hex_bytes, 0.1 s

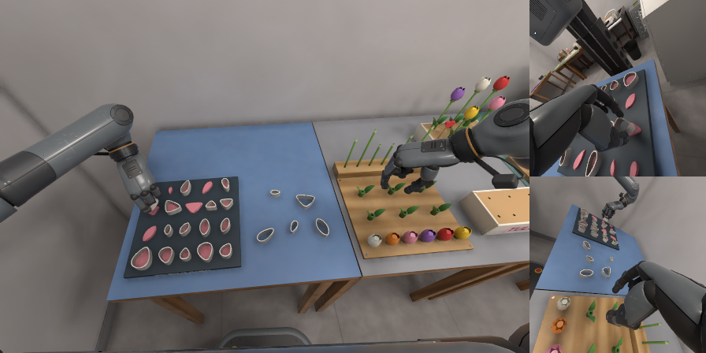R 310 444 320, 0 100 -2, -90 0 43, 19, tips 16 22 124, 26 71 125, 6 44 75, -13 40 67. L -322 554 343, 1 100 2, -57 -1 82, 14, tips 17 -25 123, 25 -67 125, 6 -45 65, -13 -43 58. Base. Head -2 52. Camera 617, 0 79 61, 100 0 0

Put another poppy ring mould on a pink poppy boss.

800800800800800800CC880080080080080080080080080080080080080D8008168007FB810FF5800800800800800800800800800800800800800800800800800
